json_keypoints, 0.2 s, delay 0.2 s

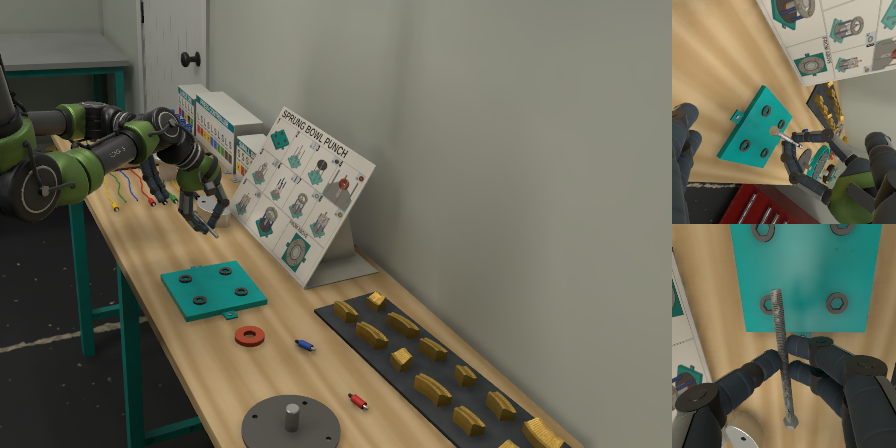R 502 45 125, 14 0 -99, -99 -5 -14, 2, tips 0 -10 144, 12 9 146, -12 9 146. L 492 194 177, 50 -62 -61, 43 -43 79, 126, tips 0 75 145, 12 -74 147, -12 -74 147. Base. Camera 63 -1190 783, 47 77 -44, 87 -48 9
{"right": {"points": [485.1, 44.6, 243.7, 513.1, 45.4, 126.5, 491.3, 44.4, 123.4], "thumb": [0.0, -10.0, 144.4], "index": [11.5, 9.1, 146.1], "middle": [-11.5, 9.2, 146.2]}, "left": {"points": [432.8, 268.5, 249.8, 523.7, 162.5, 234.7, 460.7, 225.6, 119.0], "thumb": [0.0, 75.2, 145.4], "index": [11.5, -74.1, 146.5], "middle": [-11.5, -74.1, 146.5]}, "base": [0.0, 0.0, 0.000]}

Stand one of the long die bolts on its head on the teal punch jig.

{"right": {"points": [489.4, 39.1, 244.3, 512.5, 44.2, 126.2, 492.6, 43.8, 124.0], "thumb": [0.0, 3.7, 137.9], "index": [11.5, -2.3, 141.0], "middle": [-11.5, -3.3, 140.7]}, "left": {"points": [432.8, 267.7, 250.0, 523.8, 161.7, 234.8, 460.8, 224.8, 119.1]}}
